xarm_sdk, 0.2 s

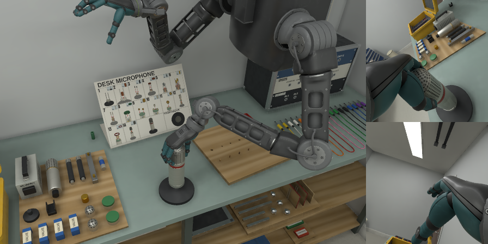R 583 -62 629, 76 30 -57, 61 -7 79, 96, tips 15 -12 123, 21 106 124, 4 106 125, -13 107 122. L 396 116 190, 0 1 -100, -100 0 0, 51, tips 15 -13 124, 21 -79 125, 4 -79 125, -12 -74 122. Base. Camera 734 885 1009, -33 -71 -62, -91 41 2
right.set_servo_cartesian([582.7, -62.0, 629.2, 125.9, -13.9, 101.9])
right.set_gripper_position(850)
right.move_thumb(15.0, -12.1, 123.1)
right.move_index(21.1, 105.7, 124.2)
right.move_middle(4.0, 106.3, 125.3)
right.move_ring(-12.5, 106.7, 121.6)
left.set_servo_cartesian([396.1, 116.5, 189.9, 179.7, 0.3, -90.0])
left.set_gripper_position(450)
left.move_thumb(14.6, -13.3, 124.3)
left.move_index(21.1, -79.3, 125.0)
left.move_middle(4.5, -78.9, 124.9)
left.move_ring(-12.2, -73.6, 121.7)
base.move(0.0, 0.0, 0.0)

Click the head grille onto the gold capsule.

right.set_servo_cartesian([582.6, -62.3, 629.3, 125.9, -13.8, 101.9])
right.move_thumb(14.9, -12.0, 123.1)
left.set_servo_cartesian([394.5, 116.5, 177.8, 179.3, 0.5, -90.0])
left.set_gripper_position(317)
left.move_thumb(18.6, -51.9, 113.4)
left.move_index(20.0, -57.9, 121.0)
left.move_middle(4.4, -66.2, 121.9)
left.move_ring(-12.2, -73.5, 121.7)
base.move(-0.1, 0.0, 0.0)
